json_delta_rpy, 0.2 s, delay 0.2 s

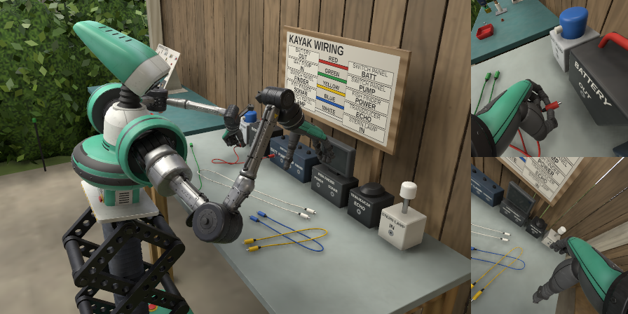R 390 -452 320, 0 0 -100, 100 0 0, 96, tips 15 -12 123, 21 106 124, 4 106 125, -13 107 122, -28 104 102. L 600 268 40, 35 -19 -92, -1 -98 20, 2, tips 19 -35 106, 18 -58 108, 6 -45 62, -10 -43 56, -22 -42 50. Base. Camera -259 -1261 805, 43 80 -42, 88 -48 -1

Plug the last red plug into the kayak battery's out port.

{"left": {"position": {"x": 5.2, "y": 0.8, "z": -1.6}, "grip": 0.00}}
